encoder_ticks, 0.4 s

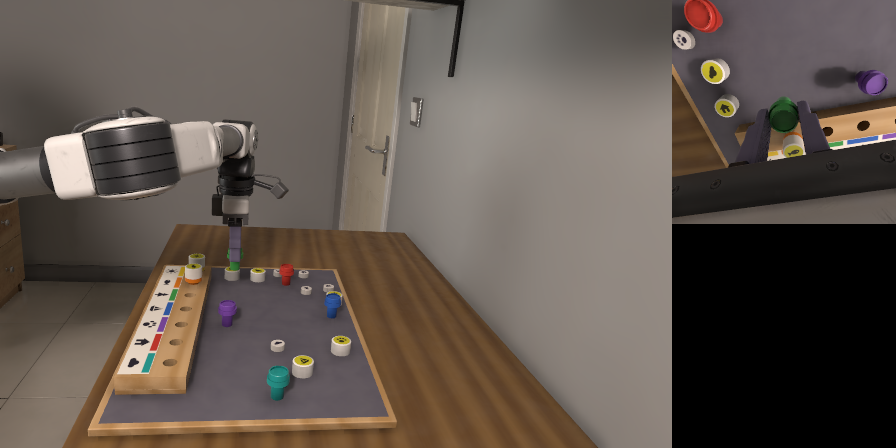R joints 45 104 -89 108 -77 86 -103, 710 83 109, 1 0 -100, -25 -97 0, 30. Torso joints 602. Base. Camera 478 -851 459, 41 87 -28, 91 -41 9
2559,3227,1030,3279,1166,3026,878,30,602,0,0,2048

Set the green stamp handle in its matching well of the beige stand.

2677,3246,1084,3447,1197,3025,934,0,602,0,0,2048
